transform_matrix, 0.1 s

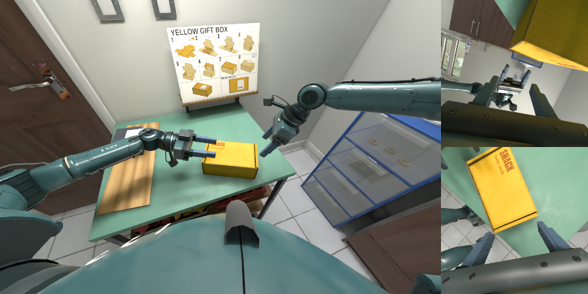R 487 -114 903, 3 38 -92, 98 -20 -5, 85. L 448 69 908, 7 -98 -17, 99 9 -11, 60. Base. Head 6 47. Camera 109 8 1281, 68 7 -73, 10 -100 0
right matrix: 0.198 0.980 0.033 0.487 0.904 -0.195 0.381 -0.114 0.379 -0.046 -0.924 0.903; gripper: 0.085
left matrix: -0.127 0.989 0.072 0.448 0.157 0.091 -0.983 0.069 -0.979 -0.113 -0.167 0.908; gripper: 0.060
base: 0.000 0.000 0.000
head: 0.100 0.822

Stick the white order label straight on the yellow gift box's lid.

right matrix: 0.444 0.896 0.033 0.490 0.849 -0.431 0.306 -0.121 0.289 -0.108 -0.951 0.910
left matrix: -0.313 0.917 0.247 0.446 0.095 0.289 -0.953 0.104 -0.945 -0.275 -0.178 0.907
